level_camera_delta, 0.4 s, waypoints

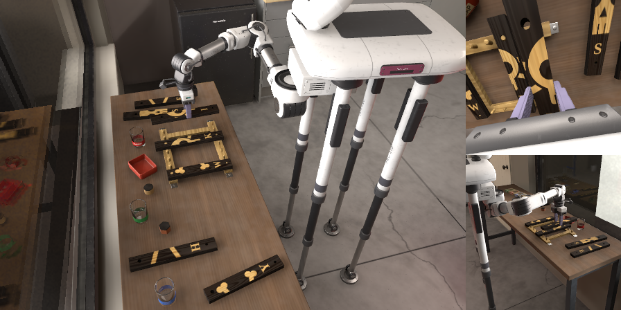R -190 957 1277, 0 100 0, -28 0 96, 41. Base. Camera 1073, 0 69 73, 100 0 0

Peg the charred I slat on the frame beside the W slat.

R534519350499503499485 B500500500
